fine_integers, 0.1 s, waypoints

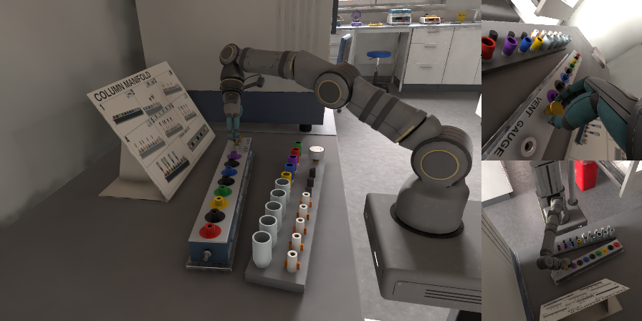R 533 -129 101, 0 0 -100, -6 100 0, 20, tips 13 21 105, 20 55 106, 6 53 105. Base. Camera 333 674 431, 20 -87 -44, -98 -21 -4
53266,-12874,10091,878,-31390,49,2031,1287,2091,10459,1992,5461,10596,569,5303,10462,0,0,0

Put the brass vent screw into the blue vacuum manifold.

53371,-12764,9619,883,-31400,63,626,1513,3755,9978,1884,4502,10303,537,4730,10212,-11,-4,-1
